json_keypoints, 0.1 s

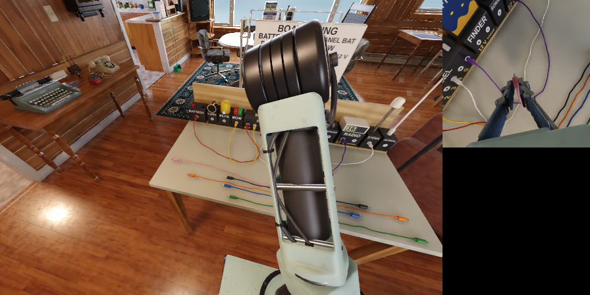R 580 -69 118, 27 -26 -93, -68 -73 1, 13. Base. Camera -2 155 638, 68 17 -72, 24 -97 0
{"arm": {"points": [547.0, -37.1, 228.8, 591.0, -56.6, 117.7, 568.8, -80.7, 118.0]}, "base": [0.0, 0.0, 0.000]}

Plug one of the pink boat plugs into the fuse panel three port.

{"arm": {"points": [576.3, 0.0, 229.3, 622.9, -9.6, 118.2, 609.1, -34.1, 118.1]}, "base": [0.2, 0.0, 0.000]}
